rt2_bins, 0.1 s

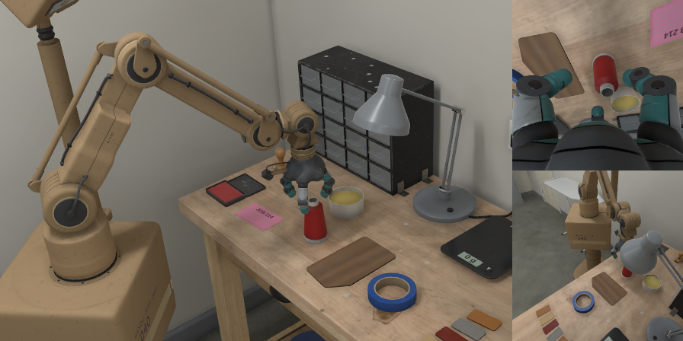R 532 262 1025, 0 0 -100, 0 100 0, 75, tips 0 -48 119, 41 24 119, -41 24 119. Camera 793 -1339 2067, -20 84 -51, 98 17 -11

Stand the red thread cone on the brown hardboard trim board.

0 131 135 128 128 128 128 110 128 128 128 128 128 128 128 128 128
